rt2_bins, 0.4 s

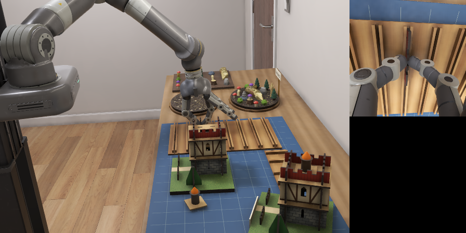R 574 185 46, 8 -1 -100, 99 -14 8, 0, tips 0 -13 176, 30 121 160, 0 10 179, -30 124 157. Base. Camera 357 -1173 624, 8 92 -37, 99 -12 -8

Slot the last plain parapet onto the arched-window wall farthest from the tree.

0 128 128 137 128 128 132 255 128 142 121 128 118 136 128 108 116 128 120 134 128 128 128
